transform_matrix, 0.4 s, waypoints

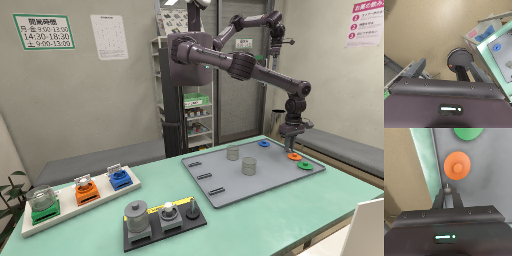R 581 -144 29, 0 0 -100, -73 -68 0, 20. L 483 286 376, 0 0 -100, 0 -100 0, 110. Base. Camera 465 -1060 452, -37 86 -35, 93 38 -5
right matrix: 0.679 -0.734 0.000 0.581 -0.734 -0.679 0.000 -0.144 0.000 0.000 -1.000 0.029; gripper: 0.020
left matrix: 1.000 0.000 -0.002 0.483 0.000 -1.000 0.000 0.286 -0.002 0.000 -1.000 0.376; gripper: 0.110
base: 0.000 0.000 0.000

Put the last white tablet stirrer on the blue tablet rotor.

right matrix: 0.646 -0.763 -0.001 0.557 -0.763 -0.646 -0.001 -0.163 0.001 0.001 -1.000 0.057; gripper: 0.011
left matrix: 1.000 0.000 -0.001 0.483 0.000 -1.000 0.001 0.287 -0.001 -0.001 -1.000 0.376
